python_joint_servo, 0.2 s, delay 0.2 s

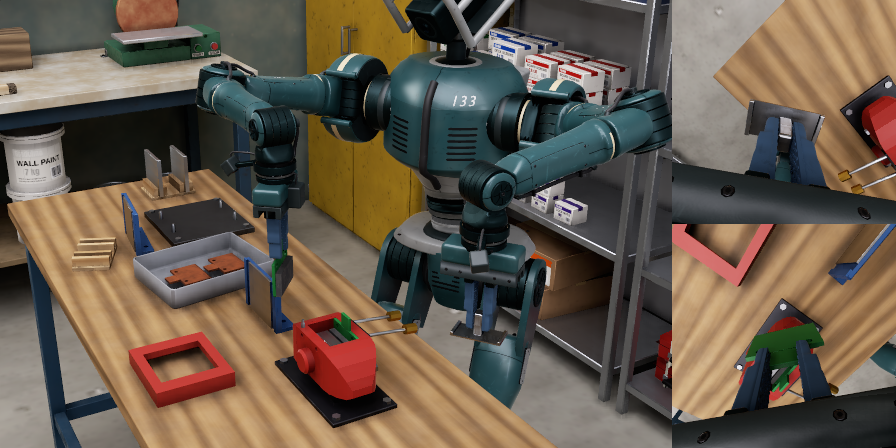R joints 103 24 -96 82 -77 91 -51, 510 -94 231, -1 1 -100, -95 -32 1, 25. L joints 117 40 -123 79 -67 80 -144, 540 280 211, 0 0 -100, 9 -100 0, 13. Torso joints 437. Base. Camera 1665 719 865, -79 -48 -39, -52 86 0
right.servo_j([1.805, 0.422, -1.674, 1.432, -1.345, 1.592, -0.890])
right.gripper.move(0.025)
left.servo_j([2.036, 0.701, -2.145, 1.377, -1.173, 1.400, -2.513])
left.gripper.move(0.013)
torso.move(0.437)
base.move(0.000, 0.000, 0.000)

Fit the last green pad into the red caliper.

right.servo_j([1.750, 0.147, -1.629, 1.143, -1.384, 1.605, -1.500])
right.gripper.move(0.000)
left.servo_j([2.037, 0.702, -2.145, 1.378, -1.173, 1.401, -2.512])
left.gripper.move(0.000)
